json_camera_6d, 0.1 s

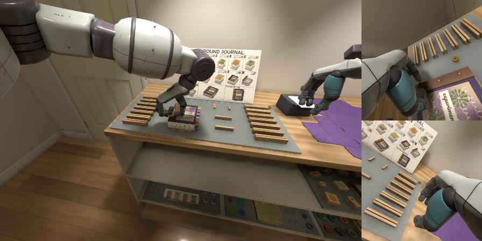R 449 -53 463, 0 79 61, 19 -60 78, 40, tips 22 28 153, 30 88 154, 6 88 154. L -40 -16 601, 5 79 60, 100 -4 -3, 11, tips 24 -36 133, 26 -80 135, 9 -55 92. Base. Camera 412, 0 -79 -61
{"right": {"position": [0.449, -0.053, 0.463], "rotation": [-0.982, -0.117, 0.147, 0.188, -0.598, 0.779], "gripper": 0.040, "thumb": [0.022, 0.028, 0.153], "index": [0.030, 0.088, 0.154], "middle": [0.006, 0.088, 0.154]}, "left": {"position": [-0.040, -0.016, 0.601], "rotation": [-0.004, -0.606, 0.796, 0.999, -0.045, -0.029], "gripper": 0.011, "thumb": [0.024, -0.036, 0.133], "index": [0.026, -0.080, 0.135], "middle": [0.009, -0.055, 0.092]}, "base": [0.000, 0.000, 0.000]}

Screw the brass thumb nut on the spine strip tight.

{"right": {"position": [0.449, -0.053, 0.463], "rotation": [-0.982, -0.117, 0.147, 0.188, -0.598, 0.779], "gripper": 0.040, "thumb": [0.022, 0.028, 0.153], "index": [0.030, 0.088, 0.154], "middle": [0.006, 0.088, 0.154]}, "left": {"position": [-0.040, -0.016, 0.601], "rotation": [-0.001, -0.604, 0.797, 0.999, -0.041, -0.030], "gripper": 0.008, "thumb": [0.024, -0.039, 0.133], "index": [0.026, -0.077, 0.135], "middle": [0.009, -0.055, 0.093]}, "base": [0.000, 0.000, 0.000]}
